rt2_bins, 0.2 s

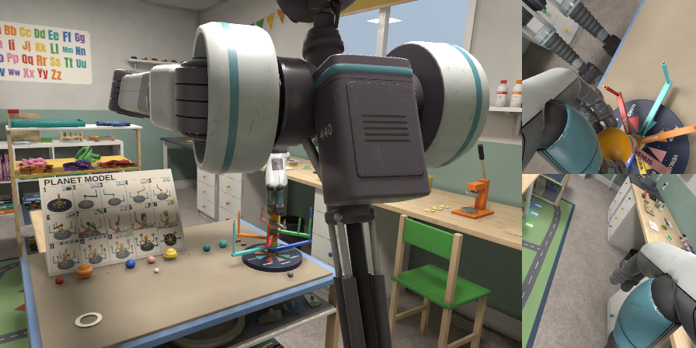R 884 -410 353, 1 0 -100, 100 0 1, 119, tips 21 -14 152, 30 130 154, 6 130 155. L 558 -77 202, 34 -16 -93, 91 -20 37, 43, tips 23 -26 153, 34 -88 154, 9 -89 154. Camera -546 316 536, 94 -29 -20, -29 -96 3

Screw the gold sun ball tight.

0 128 128 128 128 128 128 0 128 128 128 128 128 128 128 128 128 129 129 128 127 129 75 195 128 128 128 128 128 128 128 128 128
